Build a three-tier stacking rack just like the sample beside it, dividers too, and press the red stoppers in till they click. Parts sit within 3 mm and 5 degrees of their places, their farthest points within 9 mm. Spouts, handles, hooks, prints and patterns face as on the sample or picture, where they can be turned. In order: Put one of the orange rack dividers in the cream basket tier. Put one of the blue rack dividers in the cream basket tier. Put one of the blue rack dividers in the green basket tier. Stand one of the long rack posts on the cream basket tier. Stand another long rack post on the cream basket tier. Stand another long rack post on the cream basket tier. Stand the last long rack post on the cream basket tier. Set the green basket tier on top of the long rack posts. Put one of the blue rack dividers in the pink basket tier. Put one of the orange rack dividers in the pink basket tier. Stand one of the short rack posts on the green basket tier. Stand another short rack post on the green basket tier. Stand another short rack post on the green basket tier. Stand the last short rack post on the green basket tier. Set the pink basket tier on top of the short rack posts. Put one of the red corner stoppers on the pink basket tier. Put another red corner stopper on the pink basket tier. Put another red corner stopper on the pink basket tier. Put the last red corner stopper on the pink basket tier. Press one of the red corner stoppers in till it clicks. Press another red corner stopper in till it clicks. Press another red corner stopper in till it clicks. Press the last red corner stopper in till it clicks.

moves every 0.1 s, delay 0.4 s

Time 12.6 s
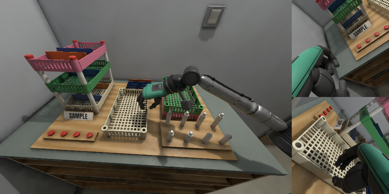C540 R501581329485597520402483506021t515529624i523565625m506565626r490540566l479539560e602562280 L384547260500600499494499400019t517477607i517429607m507456574r490460566l479461560e390551172

R500519500
R500518500500500500500
R500516500
hold
R500503500
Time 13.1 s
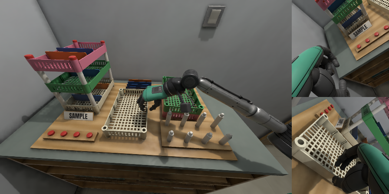C540 R501587329484597519402483506021t515529624i523565625m506565626r490540566l479539560e602564278 L384547260500600499494499400019t517477607i517429607m507456574r490460566l479461560e390551172

hold
Rt500506500i500495500m500494500
hold
Rt500506500i500495500m500494500
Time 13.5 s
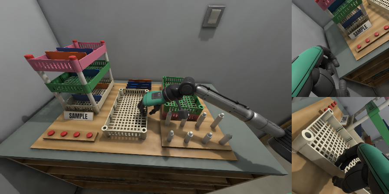C540 R501592329485597520402483506021t515529624i523565625m506565626r490540566l479539560e602565278 L384547260500600499494499400019t517477607i517429607m507456574r490460566l479461560e390551172

Rt500505500i500495500m500494500
Rt500505500i500495500m500494500
Rt500505500i500494500m500494500
Rt500505500i500494500m500495500
Rt501508497i499496498m500495497
